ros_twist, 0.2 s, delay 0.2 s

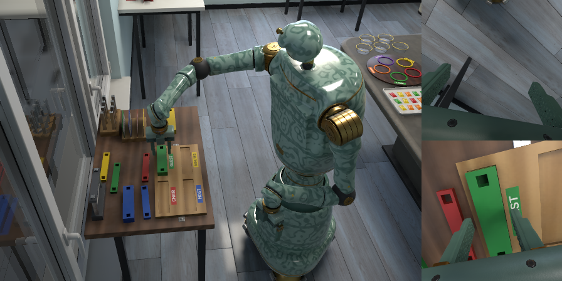R 616 -171 839, 0 0 -100, -97 26 0, 52. L 317 234 685, 0 0 -100, -18 98 0, 110. Base. Camera 917 1064 2029, -29 -69 -67, -93 37 2

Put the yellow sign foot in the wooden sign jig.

right_twist: {linear: {x: -0.021, y: -0.047, z: 0.022}, angular: {x: 0.00, y: 0.00, z: 0.00}}
right_gripper: {position: 0.052}
left_twist: {linear: {x: 0.000, y: 0.000, z: 0.000}, angular: {x: 0.00, y: 0.00, z: 0.00}}
left_gripper: {position: 0.110}
cmd_vel: {linear: {x: 0.000, y: 0.000}, angular: {z: 0.00}}
